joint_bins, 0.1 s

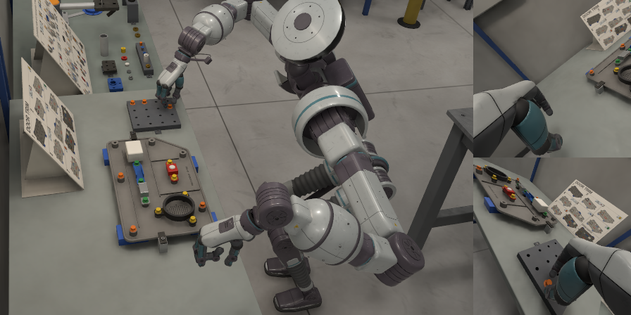R joints 122 80 -86 135 75 -56 24, 579 -254 48, 0 0 -100, 82 57 0, 8, tips 21 38 153, 23 78 155, 9 54 93. L joints -7 72 74 110 86 -85 2, 518 665 194, 1 -1 -100, -100 2 -1, 29, tips 22 -24 153, 22 -93 155, 9 -54 92. Torso joints 284. Base. Camera 717 1616 1348, -17 -75 -64, -98 14 10

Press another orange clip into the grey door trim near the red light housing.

127 128 128 128 127 129 128 4 128 129 128 129 126 128 128 128 128 128 128 128 128 128 128 128 62 128 128 128 128 128 128 128 128 128 128 128 128 128
